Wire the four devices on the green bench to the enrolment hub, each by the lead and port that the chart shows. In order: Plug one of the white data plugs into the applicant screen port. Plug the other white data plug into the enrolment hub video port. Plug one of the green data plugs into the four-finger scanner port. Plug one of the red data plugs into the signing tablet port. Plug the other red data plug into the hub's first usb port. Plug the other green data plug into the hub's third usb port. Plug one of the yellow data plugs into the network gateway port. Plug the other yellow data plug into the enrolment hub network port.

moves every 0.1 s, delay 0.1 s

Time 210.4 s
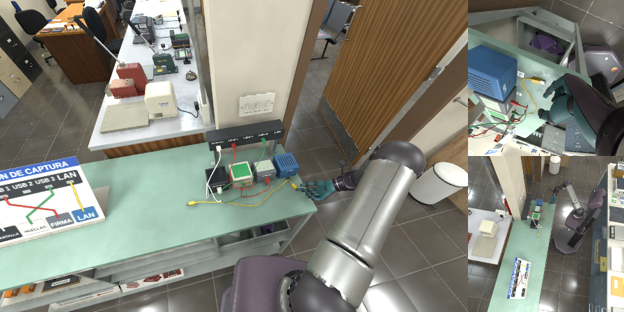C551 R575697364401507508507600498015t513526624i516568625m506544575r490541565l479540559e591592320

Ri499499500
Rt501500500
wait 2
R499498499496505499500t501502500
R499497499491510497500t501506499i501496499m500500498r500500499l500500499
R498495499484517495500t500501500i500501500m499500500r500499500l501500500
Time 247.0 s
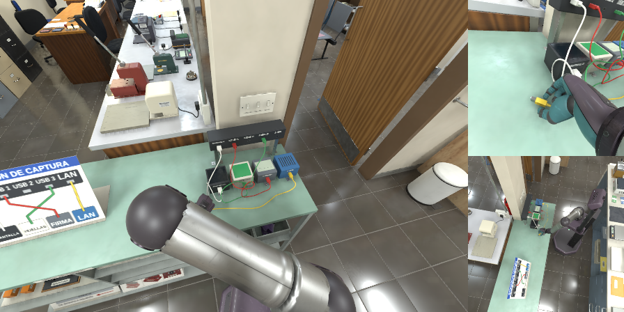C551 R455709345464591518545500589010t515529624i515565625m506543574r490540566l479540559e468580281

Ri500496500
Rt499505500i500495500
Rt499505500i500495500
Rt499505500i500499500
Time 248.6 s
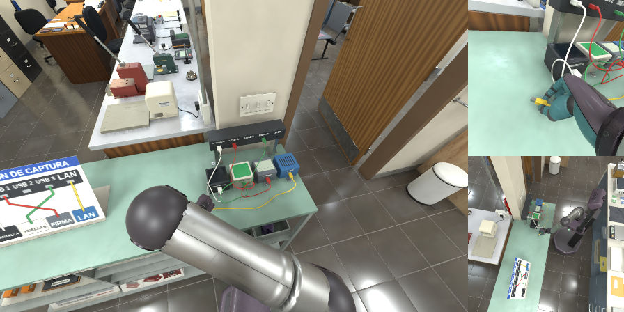C551 R456708345464591518545500589000t516536624i516558625m507544565r490540558l478541552e468580281

R525465486500512500500m500501498r499501499l500501499e513469478
R539465479500519500500
R550465476500524500500t502519493i503481492r500502499
R557466482500525500500t502522491i503478490
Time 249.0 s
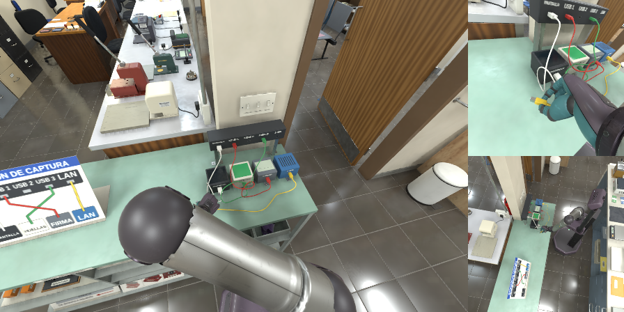C551 R464697341467591524558500581001t516536624i517558625m507545563r490541556l478542551e472570275

R563468493500524500500t503526489i503474488
R565470504500521500500t504529487i502472486
R567471511500519500500t506532484i504469483
R567472514500517500500t506533483i506468482
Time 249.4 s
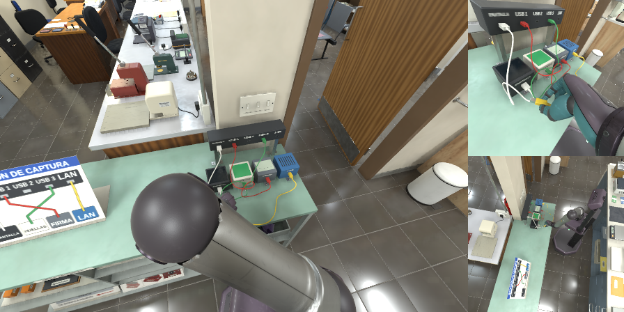C551 R485686339474591532578500563000t514536624i516558625m507545563r490543556l478542551e482558273

R567472515500517499500t506527488i505474487r499501499
R560475513500515500500t505518493i503481492m500501499l500500499
R547481510500513501500t504514495i502485494
R535486506500510501500e525487508
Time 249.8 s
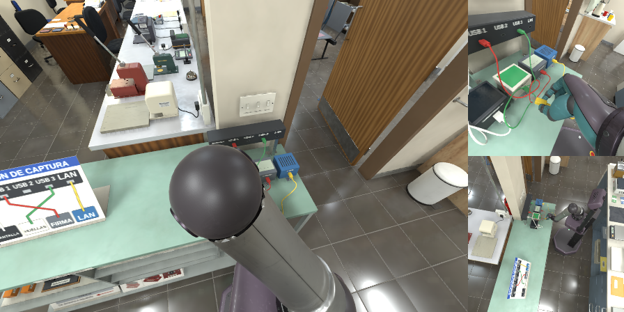C551 R507677345480591536588501547001t517536624i517558625m507545562r490543555l478542551e493550277

R528489505500508501500e532487514
R527489504499507501500e546485522
R529488504500509507500e556482520
R532487501500513517500e556480507
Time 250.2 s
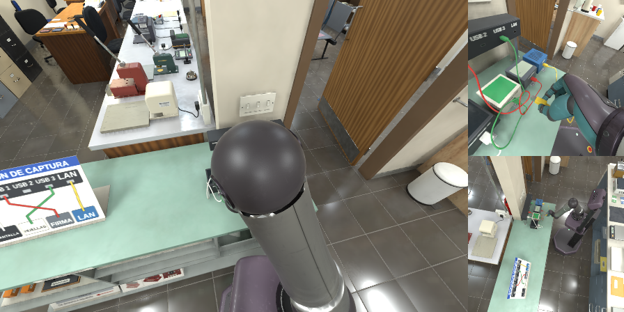C551 R517673347482591537592502538001t517536624i516558625m507546562r490543555l478542550e504545281

R533488499500517526500e550481493
R531490498500519532500e544484487
R529492500501520534500t501517494i503483494m500499501l501500501e537489489
R528494504501520534500t500515494i502485494
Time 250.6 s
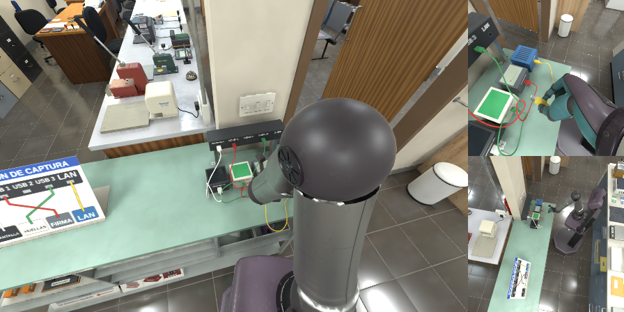C551 R526669347464583542593531520001t517536624i516558625m507546562r490543555l478542550e522539282

R528495508501520534500t500515495e519497502
R528496512501520534500i503485494e513501511
R528497516502520535500
R529498521502519535500t501518494i503483494
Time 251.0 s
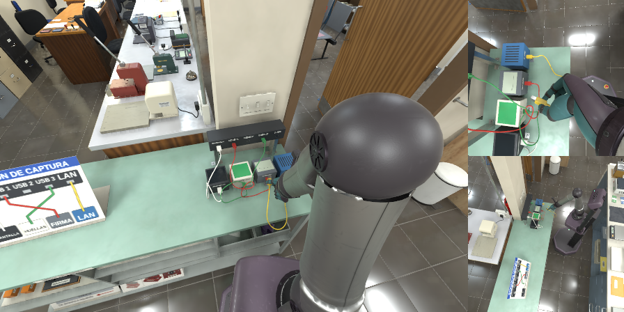C551 R534667351445564554576565499001t517535624i516558625m507545563r490544555l478542551e530538282

R530499529503516536500
R532500537503513537500t502521492i503480491
R534502548504507537500t502524490i504476489
R535504560504499536500t503527488i506473487
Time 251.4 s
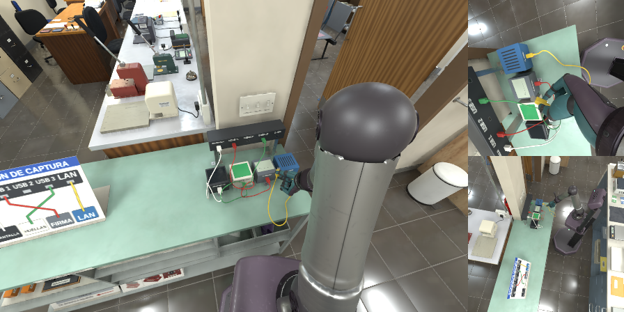C551 R544666363435536567541591490000t517536624i516558625m507545563r490544555l478542551e536543295

R533506567503489532500t503530485i506470484
R528508569502479525500t504533483i507467482
R522508565501472518500
R515508557501467510500
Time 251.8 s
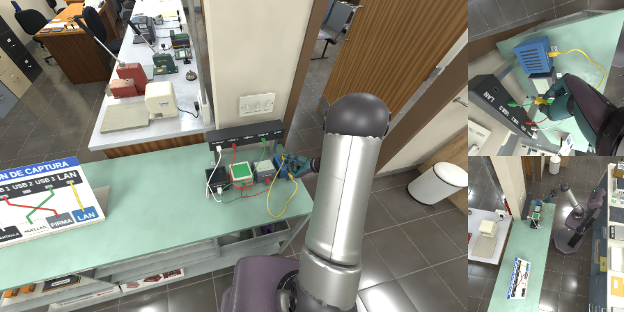C551 R553667385419509557507600495000t517537624i516558625m507545563r490544555l478542551e551560317

R509507550501467506500
R504507543501472502500
R499505538500480501500
R496503533500489500500
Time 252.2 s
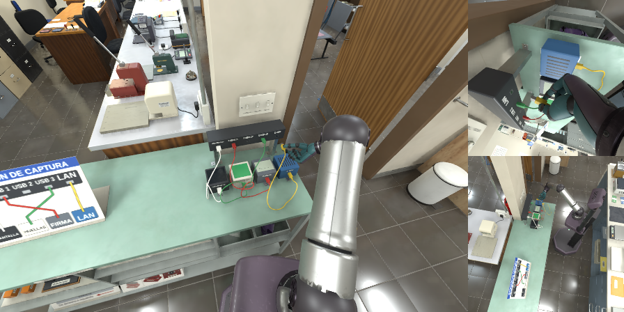C551 R556669401403503524502600496000t517537624i516558625m507545563r490544555l478542551e561582330

R494501526
R495500516501499500500
Rt503531484
Rt501524490i505474488m500501499
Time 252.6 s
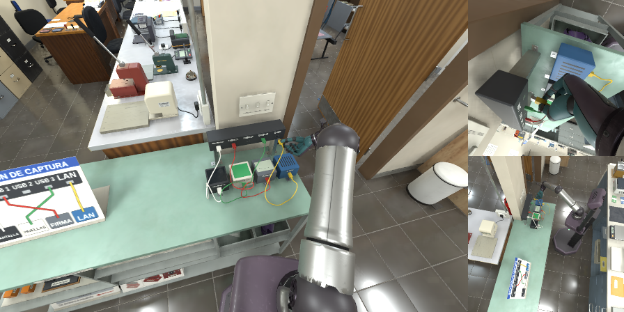C551 R554670409402503518502600496000t517537624i516558625m507545563r490544555l478542551e563593335

Rt500516494i503482492l500500499
Rt500514495i503484493
Ri503484494
hold
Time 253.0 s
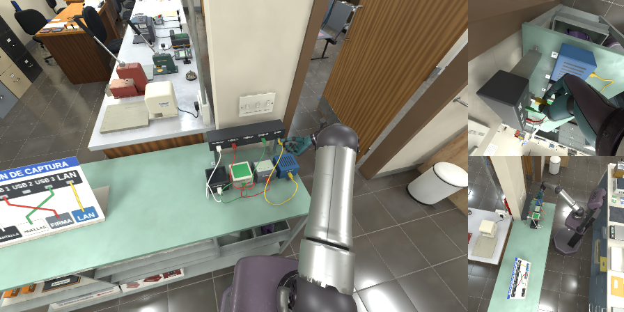C551 R554670409402503518502600497001t516536624i516558625m507546562r490544555l478542550e563593335

hold
hold
hold
R499499501500499500500
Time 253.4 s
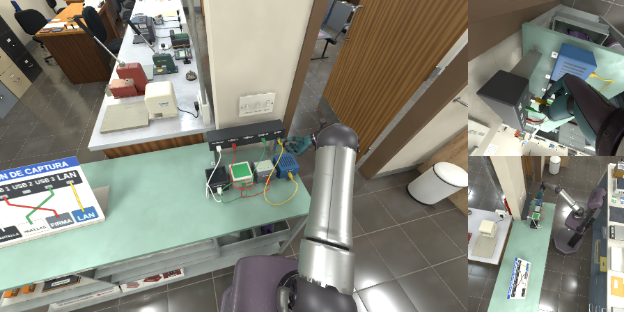C551 R554670409402503518502600497001t516536624i516559625m507546562r490544555l478542550e563593335

R498499504500498500500
R498499505500497500500
R497499506500497500500
R498499505
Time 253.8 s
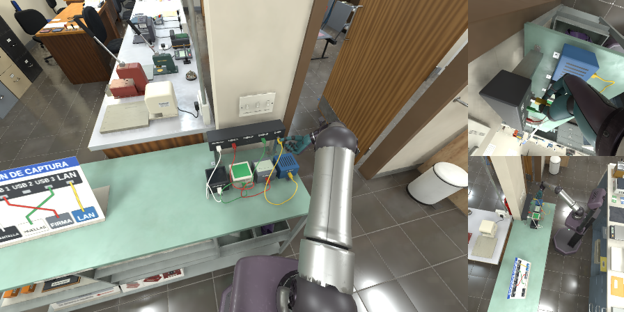C551 R553670411401503515502600497001t516536624i516559625m507546562r490544555l478542550e563596336

R498498506
R499498504
R499499502
Rt502514495m500499501l501500501
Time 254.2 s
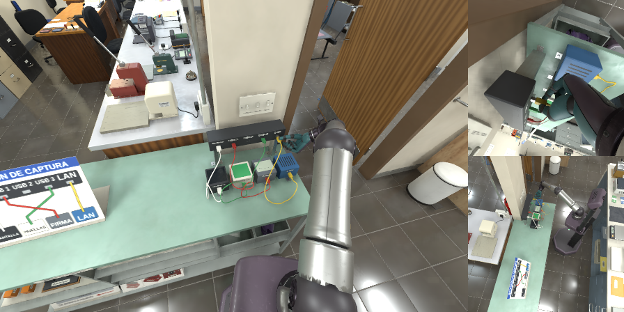C551 R553670413401503514502600497001t516536624i516559625m507546562r490544555l478542550e563597336

R499500500
hold
hold
hold
R500499499
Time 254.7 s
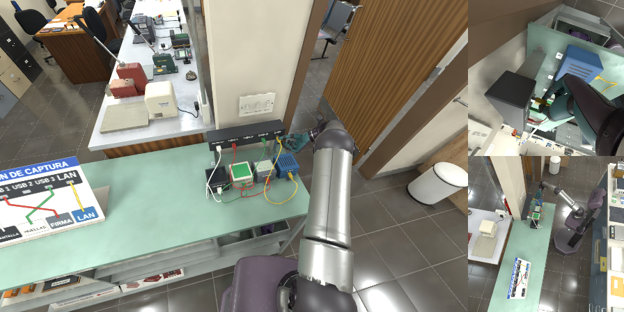C551 R552670413401503514502600497001t516536624i516558625m507545563r490544555l478542551e563598336

hold
R501498499
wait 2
R500499500
hold
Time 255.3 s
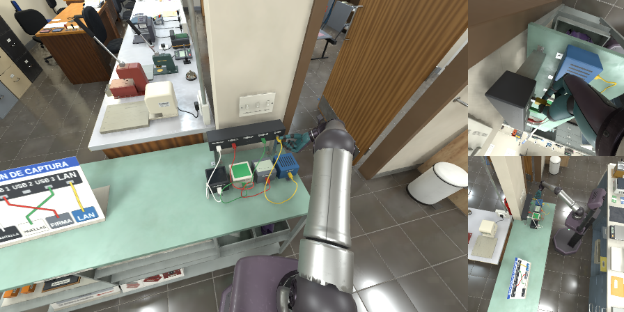C551 R553670413401503514502600497001t516536624i516558625m507545563r490544555l478542551e563598336

hold
R499499500t503516494i503482493
Rt503520493i503479491
Rt503523490i504475488
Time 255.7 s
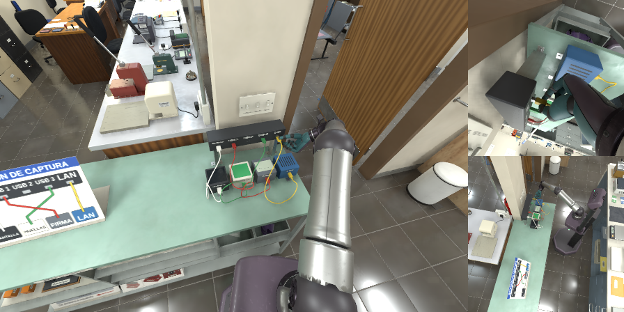C551 R553670413401503514502600497001t516536624i517558625m507545563r490544555l478542551e563598336

Rt504527488i505473486
Rt504530486i506470484
Rt505533484i507467482
R499499501
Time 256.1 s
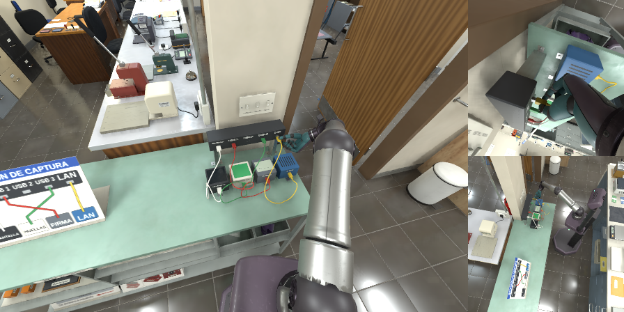C551 R553670414401503514502600497000t516536624i516558625m507545563r490544555l478542551e563598336

R498499502
R498499503
R498498503
hold
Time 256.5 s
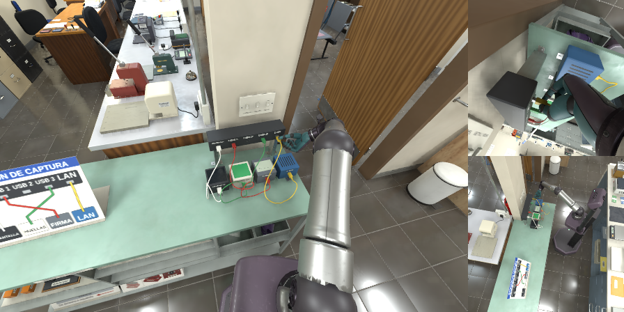C551 R552670414401503514502600497000t515537624i516558625m507545563r490544555l478542551e563599337

hold
hold
R497499502
R496498503t506533483i508466481
R495498506
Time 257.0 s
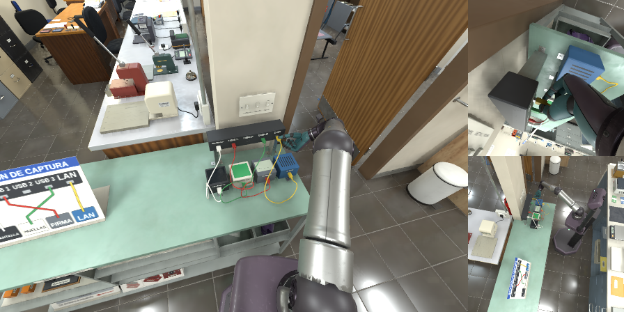C551 R552670415401503514502600497000t516537624i516558625m507545563r490544555l478542551e563599337

R494497508501500501500
R493496510
R492495511
hold
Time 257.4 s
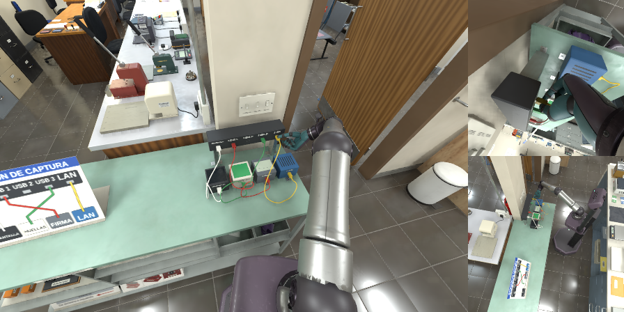C551 R551669417401502514502600497000t515537624i516559625m507545563r490544555l478542551e563601337

R494495507501500500500t505533483i507466481
hold
hold
hold
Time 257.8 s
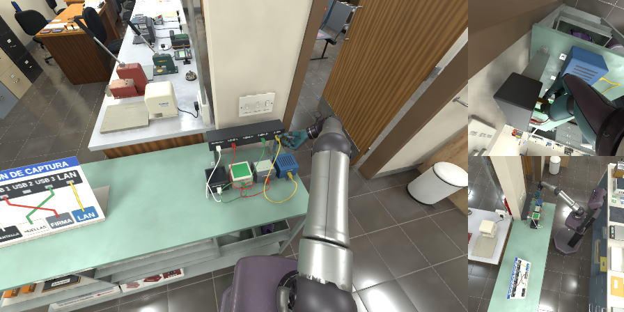C551 R551669418401503514502600496000t512539623i516560625m507545563r490544555l478542551e563602338

hold
R495496502t504517493i504481492
R495496498t501500500i500499500
R496496495t500498500i499502500
R497497492t500495500i498503499
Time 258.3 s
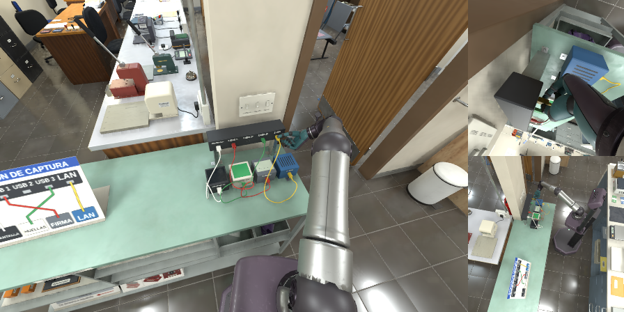C551 R551669417401503514502600497000t512538623i516562626m507545563r490544555l478542551e563602337

Rt501492500i500503499m500500502r500499502l500499501
R501497494t502493501i500503499m500497504r501497504l501497503
Rt502495501m500499507r500499504l500499504
R503498498m500500504r500499507l500499503
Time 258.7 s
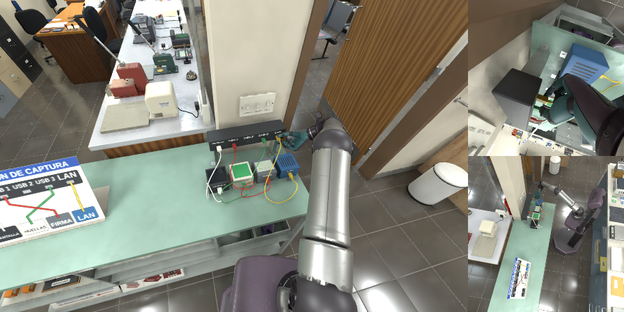C551 R551668415401502514502600497009t514531623i515567625m507543566r490541558l478540553e562598337

R511497496t501499501i500499501m500500502r500499505l500501504
R520496492m499500502r500499504l501499504
R528493482i500498500r500500502l501499504
R529491472i500497499m500500502r500500502
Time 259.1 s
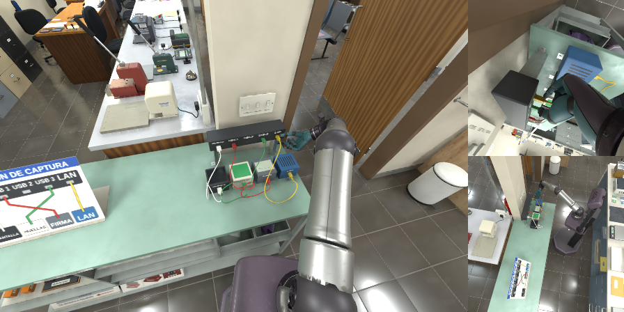C551 R555667414401502514502600497012t515529624i515568626m506543570r490540565l479539558e564598336

R526488458i500497499m500500502
R522487447m500500502
R520486438i500499500m500500502
R520486434
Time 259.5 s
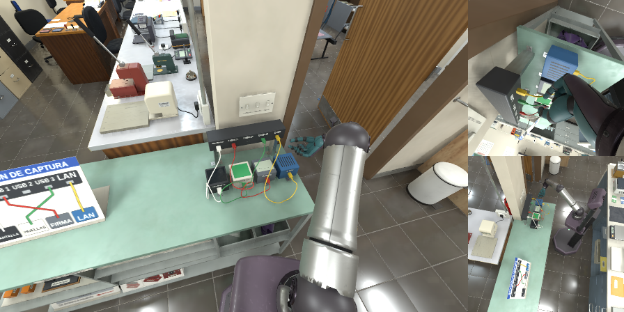C551 R564664400401502514502600497010t515529625i515565625m506543572r490540566l479539560e566590332

R520486432m500501502
R520486433
R518486437
R517488443
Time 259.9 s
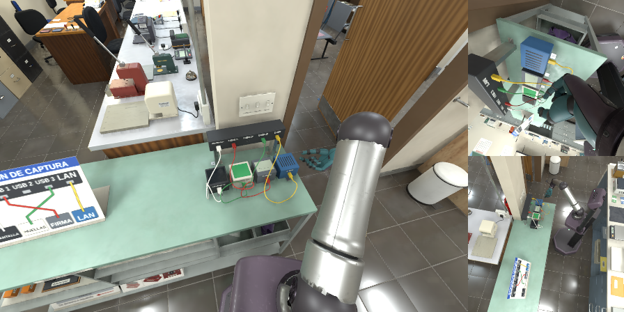C551 R571659378401502515502600497010t515529625i515565625m506543574r490540566l479539560e567576325

R513490454
R510493466
R505496480
hold
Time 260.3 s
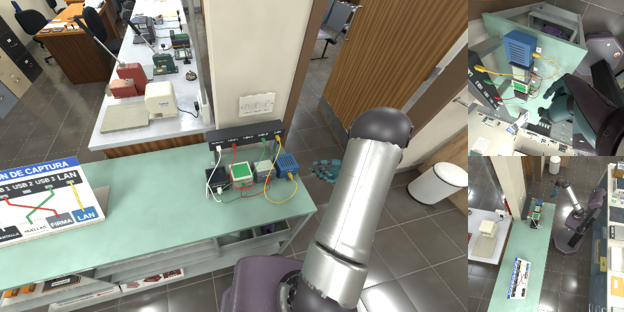C551 R575656363401502515502600497010t515529625i515565625m506544574r490540566l479539560e568569320

hold
hold
R500499499
hold
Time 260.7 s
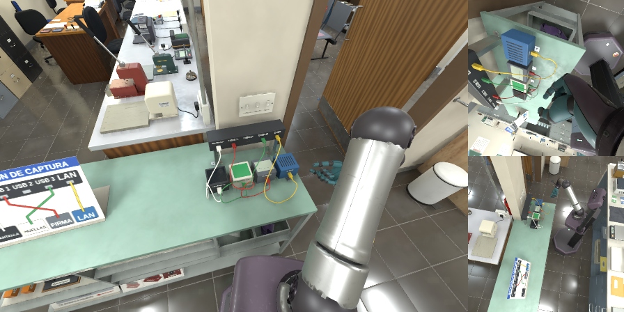C551 R576656362401502514502600497010t515529625i515565625m506544574r490540566l479539560e568568319

R499499499
hold
hold
hold
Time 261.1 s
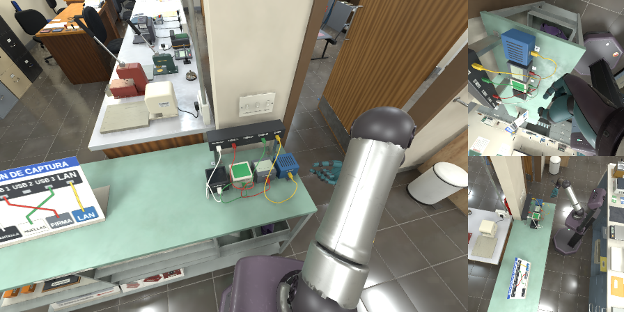C551 R576656362401502514502600497010t515529625i515565625m506544574r490540566l479539560e568568319

done
